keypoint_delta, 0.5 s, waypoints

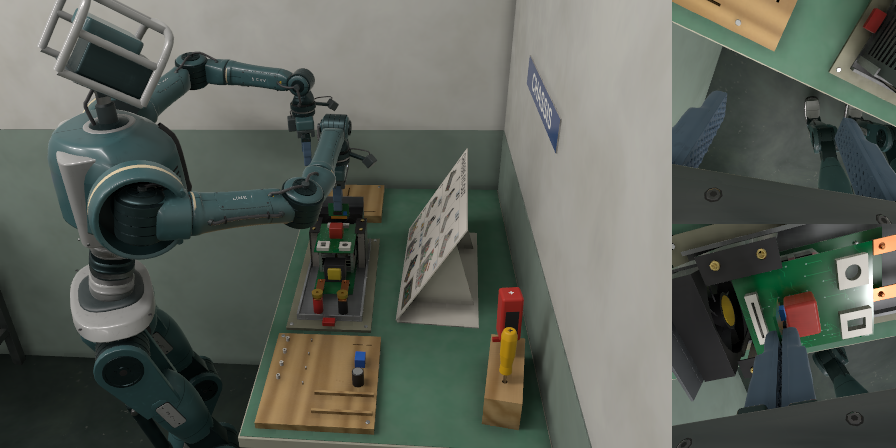R -30 811 1454, -2 100 -1, -10 -1 -99, 1. L -116 780 1698, 0 100 0, 11 0 -99, 84. Base. Camera 995, -2 51 86, 100 4 0

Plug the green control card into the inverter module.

R495522527502500497502500506 L500500500
